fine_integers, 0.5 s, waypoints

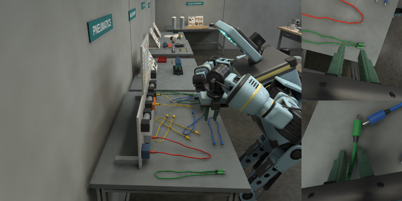R 328 -227 15, -20 23 -95, 75 67 1, 20. L 408 416 280, 2 -25 -97, -100 -5 -1, 26. Base. Camera 595 1331 761, 6 -91 -40, -100 -6 -2
32752,-22695,1542,-11677,-26088,-1922,2013,40765,41587,27968,21424,-20428,2790,2607,0,0,0

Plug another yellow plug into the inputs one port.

32742,-22680,5436,-11667,-26092,-1928,2013,40762,41591,27966,21424,-20427,2790,2607,-4,2,0
